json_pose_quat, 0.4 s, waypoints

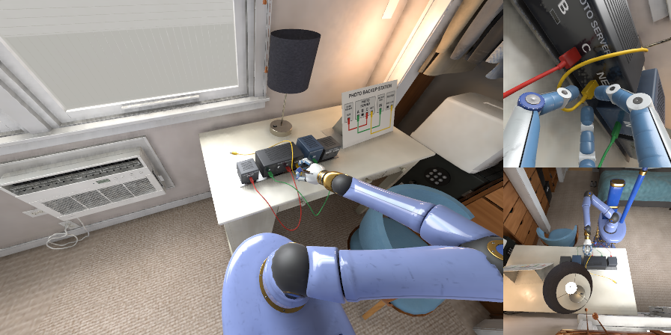R 432 -268 54, 83 3 -55, 30 -86 42, 24, tips 0 -20 147, 17 10 147, -17 10 147. Base. Camera 14 125 655, 63 -22 -75, -33 -95 0
{"arm": {"position": [0.432, -0.268, 0.054], "rotation": [0.116, 0.847, 0.242, 0.459], "gripper": 0.024, "thumb": [0.000, -0.020, 0.147], "index": [0.017, 0.010, 0.147], "middle": [-0.017, 0.010, 0.147]}, "base": [0.000, 0.000, 0.000]}

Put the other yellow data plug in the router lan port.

{"arm": {"position": [0.413, -0.262, 0.116], "rotation": [0.103, 0.839, 0.268, 0.462], "gripper": 0.025, "thumb": [0.000, -0.021, 0.147], "index": [0.016, 0.009, 0.147], "middle": [-0.018, 0.010, 0.146]}}
